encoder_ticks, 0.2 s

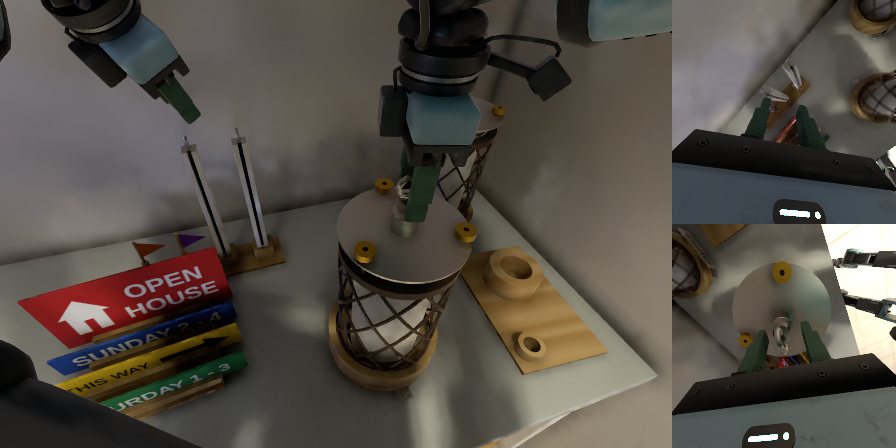R joints 155 0 -119 80 -42 76 135, 469 33 1125, 0 1 -100, -95 -30 0, 46. L joints 133 64 -80 115 -96 98 -157, 495 339 1177, 49 10 -87, -36 -88 -30, 36. Torso joints 437. Base. Head 18 44. Camera 174 25 1353, 68 22 -70, 31 -95 0
3811,2053,697,2960,1569,2915,3584,46,3565,2777,1140,3360,954,3161,260,36,437,0,0,2048,2253,2549

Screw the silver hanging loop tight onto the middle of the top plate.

3812,2053,696,2959,1570,2915,3588,50,3565,2777,1140,3361,954,3161,261,36,438,0,0,2048,2252,2549
